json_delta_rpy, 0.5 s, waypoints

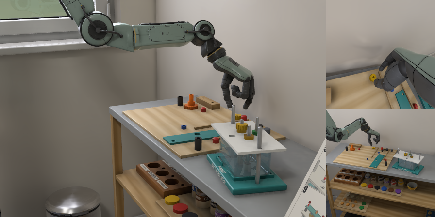R 718 -101 64, 0 0 -100, 76 -65 0, 18, tips 19 30 148, 20 82 150, 8 53 89, -13 48 80. Camera 3 -1412 477, 31 91 -28, 94 -33 -1

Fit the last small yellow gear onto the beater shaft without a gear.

{"arm": {"position": {"x": 1.3, "y": 3.8, "z": -6.0}, "rotation": {"roll": 0.1, "pitch": -0.2, "yaw": 0.1}, "thumb": {"thumb_x": 0.1, "thumb_y": -0.2, "thumb_z": 0.0}, "index": {"index_x": -0.4, "index_y": -0.2, "index_z": -0.1}, "middle": {"middle_x": -0.1, "middle_y": 0.1, "middle_z": 0.2}, "ring": {"ring_x": 0.0, "ring_y": 0.0, "ring_z": 0.1}}}
